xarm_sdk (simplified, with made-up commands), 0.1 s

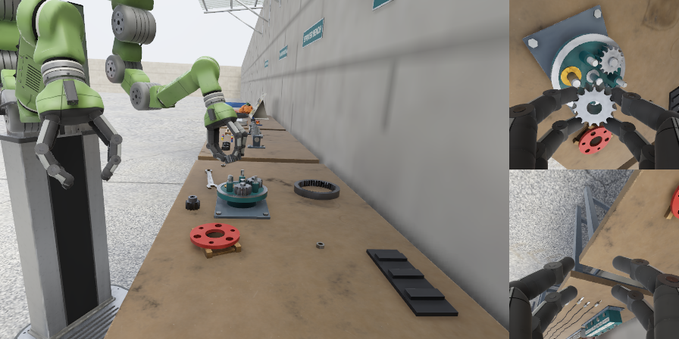R 540 -350 196, 40 -14 -91, 48 87 8, 40, tips 19 -28 147, 18 28 147, -18 28 147, -18 -28 146. L 539 101 148, 41 -8 -91, 91 12 40, 32, tips 19 24 146, 18 -24 146, -18 -19 146, -18 19 146. Base. Camera 989 -664 346, -42 87 -26, 89 45 5
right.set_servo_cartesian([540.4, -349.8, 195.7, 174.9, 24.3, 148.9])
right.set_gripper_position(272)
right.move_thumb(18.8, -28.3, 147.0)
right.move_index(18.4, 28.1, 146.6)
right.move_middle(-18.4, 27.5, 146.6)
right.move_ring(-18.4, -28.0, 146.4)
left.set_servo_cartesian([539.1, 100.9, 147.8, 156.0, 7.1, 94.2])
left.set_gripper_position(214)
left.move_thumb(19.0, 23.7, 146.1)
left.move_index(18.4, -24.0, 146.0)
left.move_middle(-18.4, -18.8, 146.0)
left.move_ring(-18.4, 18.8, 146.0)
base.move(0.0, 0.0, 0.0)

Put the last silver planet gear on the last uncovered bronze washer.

right.set_servo_cartesian([541.0, -350.0, 195.3, 174.9, 24.3, 148.9])
right.move_thumb(18.8, -28.4, 147.0)
right.move_index(18.4, 27.6, 146.6)
right.move_middle(-18.4, 27.2, 146.6)
right.move_ring(-18.4, -27.3, 146.7)
left.set_servo_cartesian([539.6, 100.7, 146.5, 157.3, 6.7, 94.4])
left.set_gripper_position(113)
left.move_thumb(17.7, 7.8, 140.2)
left.move_index(21.4, 0.0, 137.0)
left.move_middle(-15.4, 0.2, 139.0)
left.move_ring(-15.4, -0.2, 139.0)
base.move(0.3, 0.0, 0.0)
